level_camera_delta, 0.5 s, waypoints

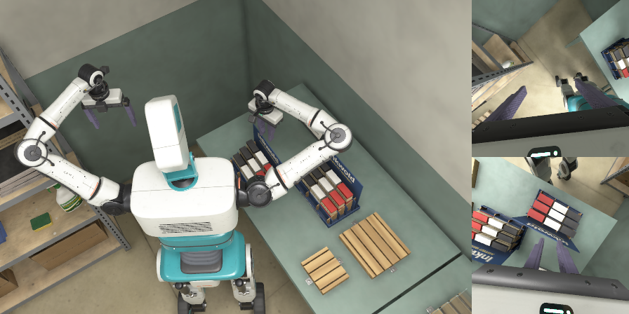R 2 1458 1014, 1 100 -1, -75 1 67, 33. L -548 1305 990, 0 100 0, 100 0 2, 128. Base. Camera 1716, -7 84 53, 100 8 0

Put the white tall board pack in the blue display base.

R507495508501540500500 L500500500 B500500500
